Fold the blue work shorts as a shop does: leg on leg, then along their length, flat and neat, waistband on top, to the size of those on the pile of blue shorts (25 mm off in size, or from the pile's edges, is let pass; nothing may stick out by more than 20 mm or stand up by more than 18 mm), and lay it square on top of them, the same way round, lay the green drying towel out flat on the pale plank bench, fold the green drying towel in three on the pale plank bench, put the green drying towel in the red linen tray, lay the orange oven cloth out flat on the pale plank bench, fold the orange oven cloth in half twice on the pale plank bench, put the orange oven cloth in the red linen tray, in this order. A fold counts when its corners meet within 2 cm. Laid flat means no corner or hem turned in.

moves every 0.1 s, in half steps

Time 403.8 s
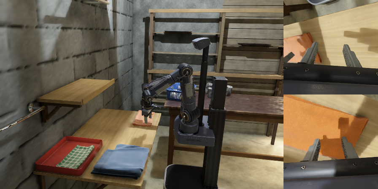C516 R510675706500600506521506402045e581584694 L514665648504593535454533418056e575565633

R485518448501530502497 L494492469508468494497
R485520446501532502500 L495492468508468494500
R486522447501530502500 L495494471507468492500
R487522452498528501500 L494494474505472493500
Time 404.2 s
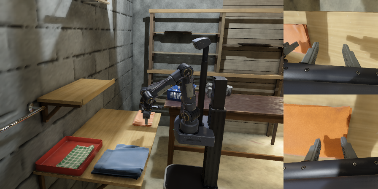C516 R506679695501600507499507400045e579591686 L512664642500591541476539411053e575565631

R488520459498524501500 L495496478505476496497
R491514469498518501500 L498496484503482498500
R497510477500512500500 L498496488503486498500
R500504490 L499496496
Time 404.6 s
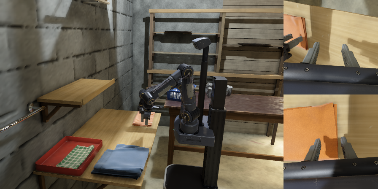C516 R504682689501600507487507401045e577596683 L511664638497590543487542410050e575565630

Re501510492
R501498502
hold
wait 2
L504498505
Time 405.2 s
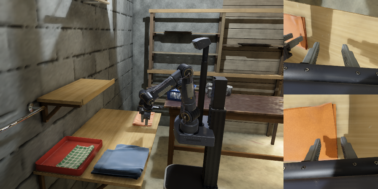C516 R504682689501600507487507401045e577597682 L511664638497590543487542410050e575565630

R501498504
hold
hold
hold
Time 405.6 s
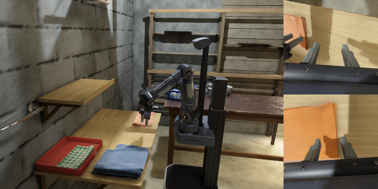C516 R504682689501600507487507401045e577597682 L511664639497590543487542410050e575565629

R501504502
R501510502
R501518502
R501522502
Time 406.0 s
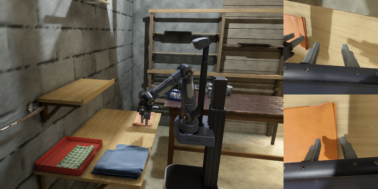C516 R504684689501600507487507401045e576598682 L511664639497590543487542410050e575565629

R501526502
R501526502
R502526503
R501526504
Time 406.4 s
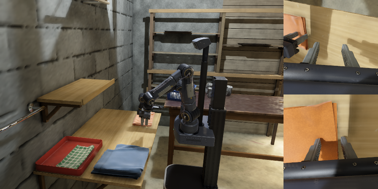C516 R504691689502600507487507401045e575600681 L511664639497590543487542410050e575565629

R500520503
R501514502
hold
hold
hold
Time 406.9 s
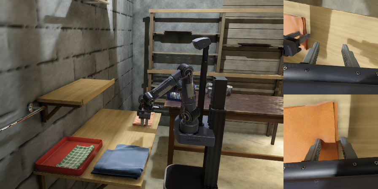C516 R504693689501600507487507401045e574601681 L511664639497590543487542410050e575565629

R501504502498500501495
hold
hold
R503504500500500500500
hold
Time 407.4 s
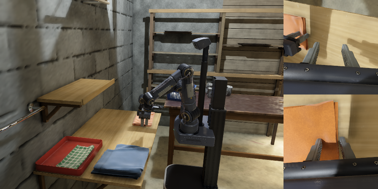C516 R504693690501600507487508401040e574601681 L511664639497590543487542410050e575565629

R502504499
R502504499498500501494
R503504500
R502504503497500500493
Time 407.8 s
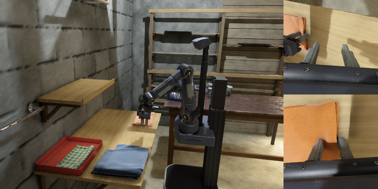C516 R504693690501600508487508401035e574601680 L511664639497590543487542410050e575565629

R504504505
R502504506497500500494
R503504508
R502506506498500501495
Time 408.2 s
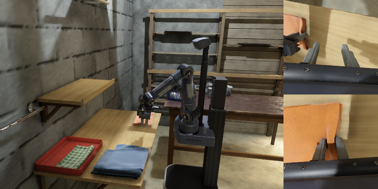C516 R504693691501600507487507401018e574600681 L511664639497590543487542410050e575565629

R503506508
R503506508500500500493
R503506508
R503506508500500500494
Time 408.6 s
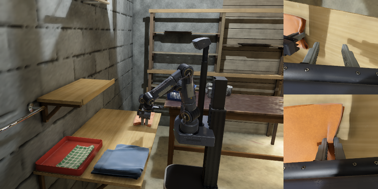C516 R504693692501600508487508401012e574600681 L511664639497590543487542410050e575565629

R505506509
R505506509499500498494
R503506510499500498494
R503506510500500500494
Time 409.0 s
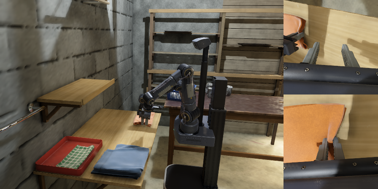C516 R504693693501600507487507401011e574600682 L511664639497590543487542410050e575565629

R503506510
R505506509
hold
hold
R504506505
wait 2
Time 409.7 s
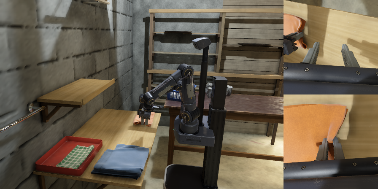C516 R504693694501600507487507401011e574599682 L511664639497590543487542410050e575565629

R503500508
R505492509
R504484512497500500500e504492505
R505474516496500501500
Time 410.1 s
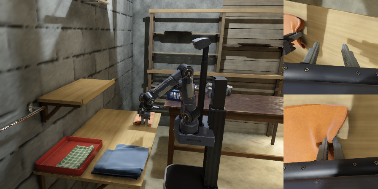C516 R505691695501600506487506401010e574598683 L511664639497590543487542410050e575565629

R506468523493500501500
R505464529493500501500
R505466532491500502500
R506466531488500502500
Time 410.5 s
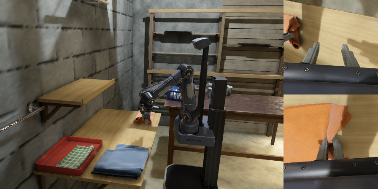C516 R505684701500600500487500401010e575592688 L511664639497590543487542410050e575565629

R506468533488500502500
R506468533488500502500
R506470533488502502500e499474531
R505470535488500502500e499474534
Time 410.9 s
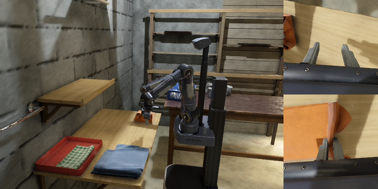C516 R506677707499600492486492401010e576585695 L511664639497590543487542410050e575565629

R506472536488500502500e499474537
R506472536486500501500e500474541
R507472535484500502500
R506474536484500502500
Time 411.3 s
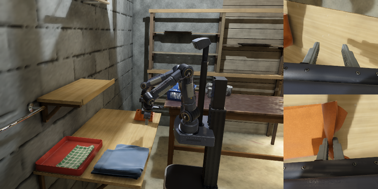C516 R507672714497598482487482403010e576580703 L511664639497590543487542410050e575565629

R506476536486500501500
R507476538486500501500
R507478535487500503500
R505482529487500503500
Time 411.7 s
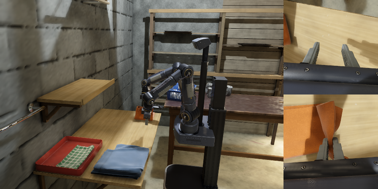C516 R508668722496596472487472405010e576575713 L511664639497590543487542410050e575565629

R506486523491500502500
R504490518493500501500
hold
hold
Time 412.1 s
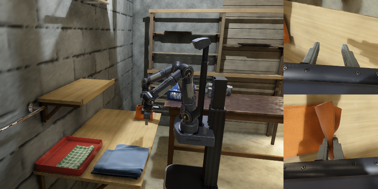C516 R508666724496595468487468406010e575573718 L511664639497590543487542410050e575565629

R503498500
hold
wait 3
R502496506498500501500
R502492512496500501500
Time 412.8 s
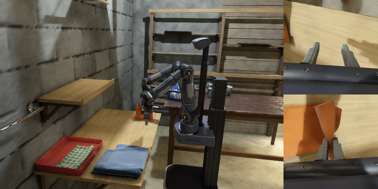C516 R508666724496595468488468406010e576573718 L511664639497590543487542410050e575565629

R505488519496500501500
R506484523493500501500e498494517
R505484529491500502500
R505486535490500500500
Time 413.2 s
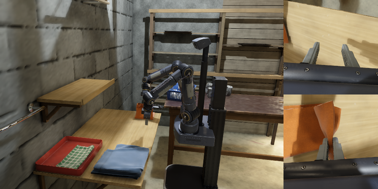C516 R509663730495593463488462408010e575572722 L511664639497590543487542410050e575565629

R506492536490500500500
R507496535490500503500
R507500535491500502500
R507504538491500502500
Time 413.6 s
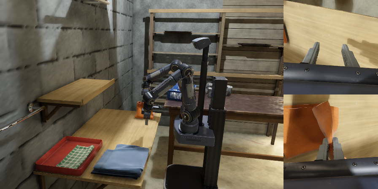C516 R510662736494590457488457411010e574571730 L511664639497590543487542410050e575565629

R506508536491500502500
R506510536491500502500
R507512535491500502500e480510523
R506514533493500501500
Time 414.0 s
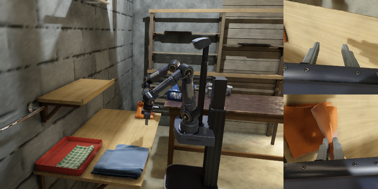C516 R511665744493587451489450414010e571572736 L511664639497590543487542410050e575565629

R506516531493500501500
R504518530
R505524529496500501500
R506526526496500501500
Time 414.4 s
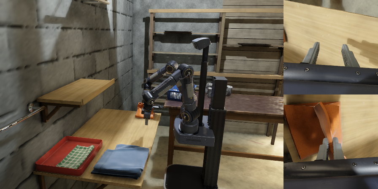C516 R512669749493585448489447416010e567574740 L511664639497590543487542410050e575565629

R506526523496502501500
R505522519496502501500
R504518515
R503512510497500500500
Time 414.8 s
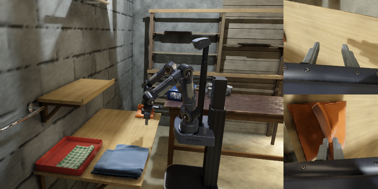C516 R512674754492583445488445417009e563577744 L511664639497590543487542410050e575565629

R502506506
hold
hold
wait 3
R503500498
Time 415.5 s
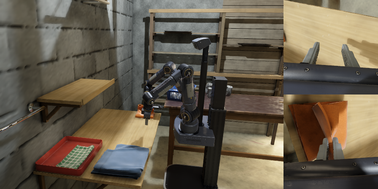C516 R512675754493583445488444418009e562577745 L511664639497590543487542410050e575565629

hold
hold
hold
R501502504
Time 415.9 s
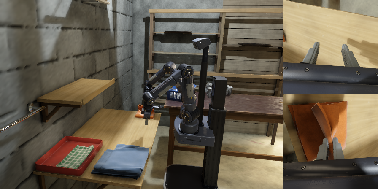C516 R513675754493583445488444418009e562577745 L511664639497590543487542410050e575565629

R502506506
R503512510
R504514512
R503516513
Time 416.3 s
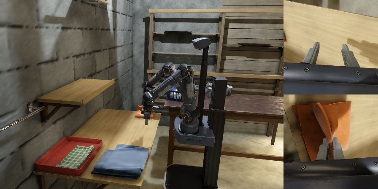C516 R513677756493583445488444418009e560578746 L511664639497590543487542410050e575565629

R502518512
R503518510e481512502
R503518510e483512501
R505518509
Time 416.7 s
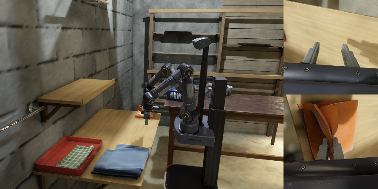C516 R513681758493583445488444418009e557581747 L511664639497590543487542410050e575565629

R503520508
R503520508 L503498500
R502518506
R502514506
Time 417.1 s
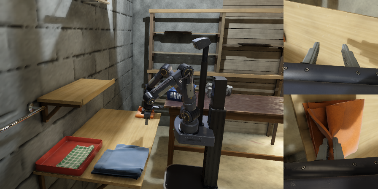C516 R513685759493583445488444418009e555583748 L512664639497590543487542410050e575565629

R502512503
hold
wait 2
R501498502500500500514
hold
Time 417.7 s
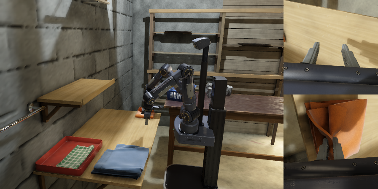C516 R513687760493583445488444418009e554584749 L512664639497590543487542410050e575565629

hold
hold
hold
hold
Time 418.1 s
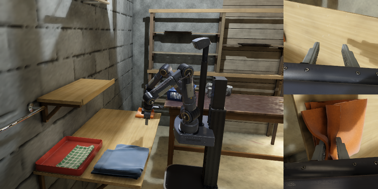C516 R513687760493583445488444418023e554584749 L512664639497590543487542410050e575565629

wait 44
R502498499501500502514
R501496494
R501492489500500500528
R500490484
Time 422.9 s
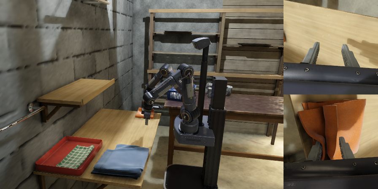C516 R513686759492583445488444418037e555583748 L512664639497590543487542410050e575565629

R500488484498498501528
R499488486
R500488487500500500500
R500490487
